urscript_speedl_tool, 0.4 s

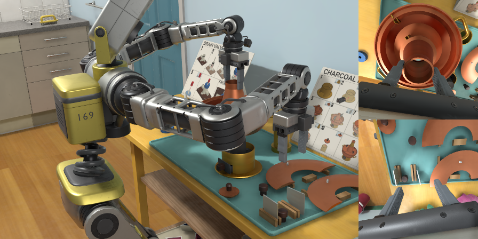R 269 535 1123, 0 100 0, 78 0 62, 69. L 166 477 1594, -1 100 0, 54 0 -84, 61. Base. Camera 712, -2 35 94, 100 6 0

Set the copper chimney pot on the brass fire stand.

speedl(in_tool([0.000, 0.000, 0.000, 0.00, 0.00, 0.00]), a=5) # right
rq_move(96) # right
speedl(in_tool([-0.085, 0.135, -0.124, 0.01, 0.00, 0.70]), a=5) # left
rq_move(139) # left
set_base([0.000, 0.000, 0.000])
